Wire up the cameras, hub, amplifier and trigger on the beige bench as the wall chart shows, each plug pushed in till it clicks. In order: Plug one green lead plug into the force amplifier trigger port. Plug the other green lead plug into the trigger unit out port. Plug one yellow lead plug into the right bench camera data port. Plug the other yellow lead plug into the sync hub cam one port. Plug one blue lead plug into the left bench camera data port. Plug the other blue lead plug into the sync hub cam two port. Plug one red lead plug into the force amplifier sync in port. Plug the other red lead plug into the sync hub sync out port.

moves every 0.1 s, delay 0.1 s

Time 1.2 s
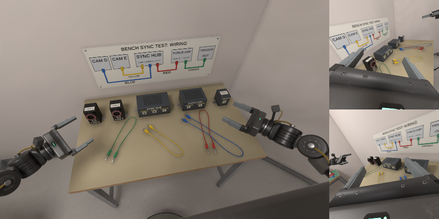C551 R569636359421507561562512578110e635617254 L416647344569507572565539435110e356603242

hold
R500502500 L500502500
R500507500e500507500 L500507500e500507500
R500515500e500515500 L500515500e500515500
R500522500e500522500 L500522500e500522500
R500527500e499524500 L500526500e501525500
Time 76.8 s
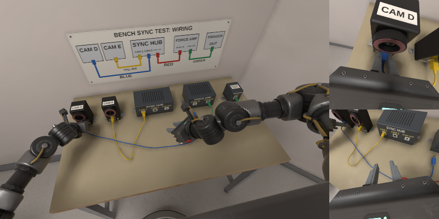C551 R508650347449570549569499573031e608589328 L395677369486571569598501519015e385629257

L499500505
L500500502501500500517
hold
L500500501
R500500500
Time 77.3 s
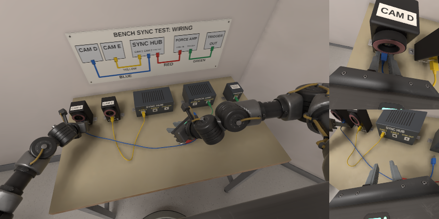C551 R508650346449571549569500573031e609589327 L395677368486571569598500520032e385629256

hold
hold
hold
hold
hold
R509504513497503498500 L502488489500499500500
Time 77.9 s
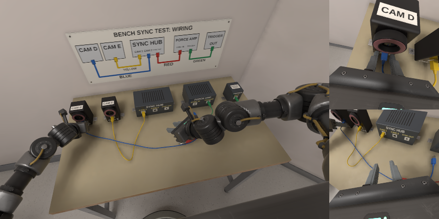C551 R508650346449571549569500573031e609589327 L395677368486570570598500519032e385629255

R519508527494507497500 L506477477500499499500
R527510538492510495500 L512470467501500497500
R530513541492511494500 L519469463501502494500e493505471
R531515543492511494500 L529471462502503490500
R531517543491512494500 L535474462502503487500
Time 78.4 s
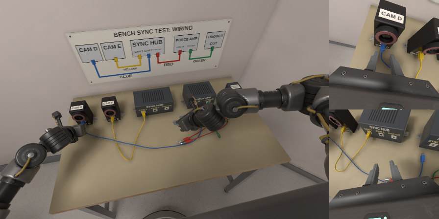C551 R519655362460579547578502562031e609581330 L401664355490570571598494519032e381630243

R531518543491512494500 L540477462503503485500
R530519542491511493500 L540479462503503485500
R529521541491511493500 L541482461503503484500
R528521540492510494500e481497510 L541483461503504484500
R524519534493509495500 L542485461503504484500
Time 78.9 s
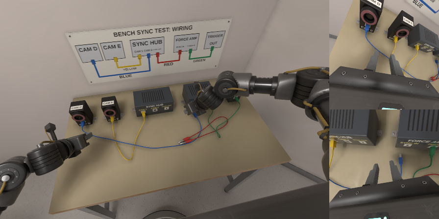C551 R534665383478589539589502545031e602579334 L421653335511566574594469513032e380631229

R520515527495507496500 L543487460503504483500
R512510516497505497500 L544489459503504483500
R506505507 L543490459504504483500e525511452
L538491464504503485500e529510454
L531493470503502488500e527507460
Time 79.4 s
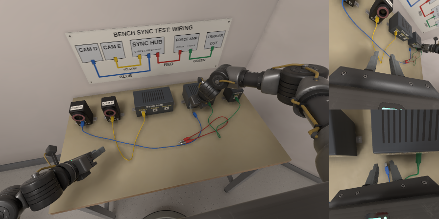C551 R541671393486593535593500537031e596580336 L440648317532557576583445506032e386634213

L519496482502502493500e517502476
R500500501
L500500500500500499500
hold
L500500500
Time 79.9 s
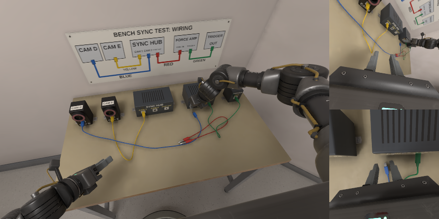C551 R541671393486593535593500537031e596580336 L449646309540550577577436502032e393636202

R500504500
R499512501
R499519502
R499521503
R500520504
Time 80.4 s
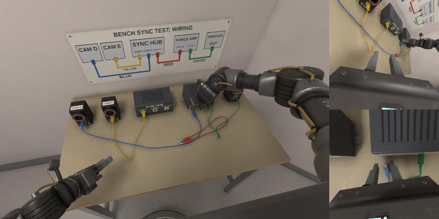C551 R541676394486593535593500537031e594583336 L449646309540550577577436502032e393636202

R499518502500499500500
R500514502
R500509501
hold
R499501500
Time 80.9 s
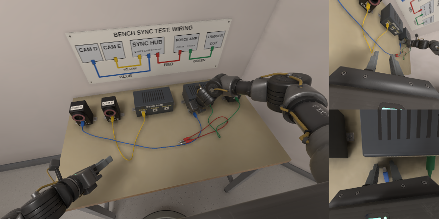C551 R540683395486593535592500538031e591587336 L449646309540550577577436502032e393636202

hold
R500500500500500500469
hold
hold
hold
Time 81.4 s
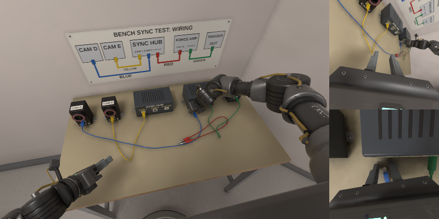C551 R540684395486593535592500538018e591587336 L449646309540550577577436502032e393636202

hold
hold
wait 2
R500485493
R499471484500501501500
R489463475499502505500
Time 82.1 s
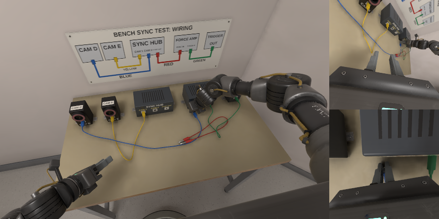C551 R540680393486593535593500538007e595584335 L449646309540550577577436502032e393636202

R476465469498503508500
R462472467497504511500
R453481467496505513500
R449486467496505514500
R450486467497505514500e493508500
